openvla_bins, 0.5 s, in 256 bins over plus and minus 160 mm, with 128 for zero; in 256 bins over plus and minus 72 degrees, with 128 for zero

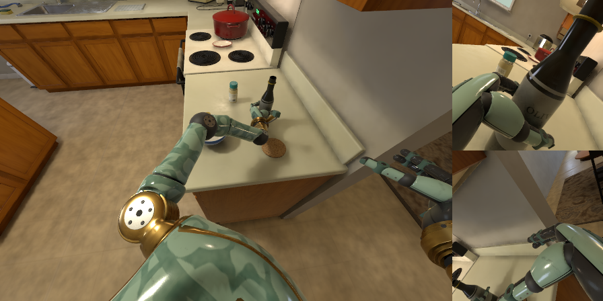R 265 14 247, -30 -62 73, 95 -9 31, 81, tips 13 -10 103, 18 89 104, 3 90 105. L 171 -184 646, 69 -42 59, 70 59 -40, 67, tips 13 -1 105, 18 -79 107, 4 -81 105. Camera 1427, 0 -57 -82

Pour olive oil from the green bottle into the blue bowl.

128 128 128 128 128 128 255 128 128 128 128 128 128 128 128 128 137 123 135 129 128 128 188 128 126 128 128 132 128 128 129 128
